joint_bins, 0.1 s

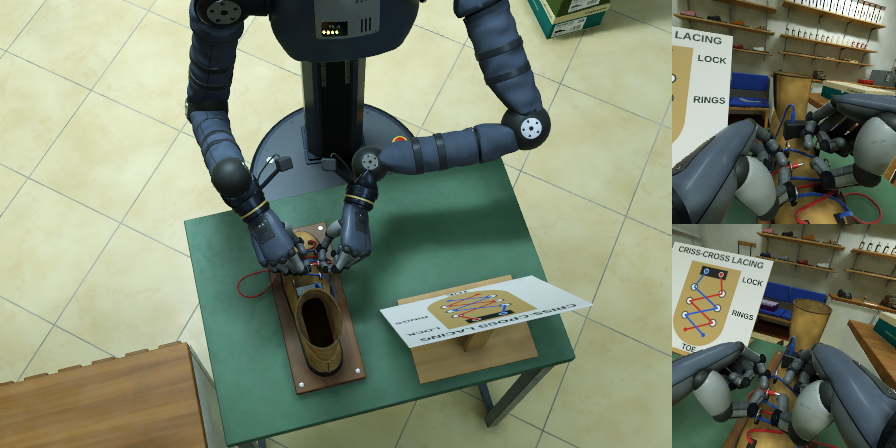R joints 4 14 -3 123 36 -68 16, 507 -135 102, 20 51 -84, 96 8 28, 5, tips 17 33 106, 18 62 108, 6 44 74, -10 40 66, -21 40 60. L joints 55 20 -94 106 -18 -63 135, 515 -110 80, 37 -69 -63, -93 -21 -31, 0, tips 17 -37 107, 19 -53 109, 7 -45 63, -10 -43 57, -22 -41 51. Torso joints 703. Base. Camera 1085 -153 1589, -40 5 -92, 14 99 -1

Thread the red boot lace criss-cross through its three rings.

126 128 128 127 131 134 124 13 128 128 128 128 128 128 128 128 128 128 128 128 128 128 128 128 128 128 128 128 128 128 0 128 129 129 128 128 128 128 128 128 128 128 128 128 128 128 128 128 128 128
